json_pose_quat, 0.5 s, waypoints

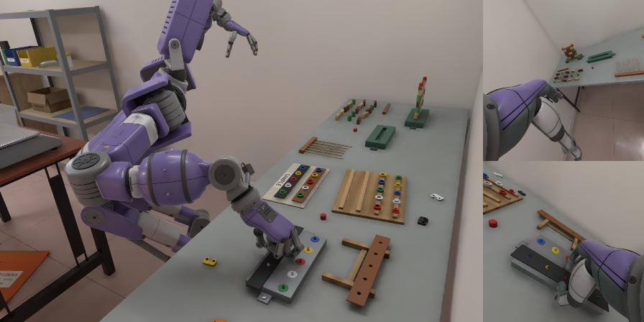R 331 -576 15, 3 4 -100, 77 -64 0, 16, tips 17 25 107, 18 67 108, 6 45 63, -10 43 55. L 391 349 309, 0 0 -100, -100 0 0, 96, tips 15 12 123, 21 -106 124, 4 -106 125, -13 -107 122. Camera 202 -1178 541, 9 90 -43, 99 -13 -6
{"right": {"position": [0.331, -0.576, 0.015], "rotation": [0.011, -0.906, -0.423, -0.025], "gripper": 0.016, "thumb": [0.017, 0.025, 0.107], "index": [0.018, 0.067, 0.108], "middle": [0.006, 0.045, 0.063], "ring": [-0.010, 0.043, 0.055]}, "left": {"position": [0.391, 0.349, 0.309], "rotation": [0.000, 0.707, -0.707, 0.000], "gripper": 0.096, "thumb": [0.015, 0.012, 0.123], "index": [0.021, -0.106, 0.124], "middle": [0.004, -0.106, 0.125], "ring": [-0.013, -0.107, 0.122]}}

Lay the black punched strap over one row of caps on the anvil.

{"right": {"position": [0.332, -0.575, 0.015], "thumb": [0.017, 0.024, 0.107], "index": [0.018, 0.068, 0.108]}}
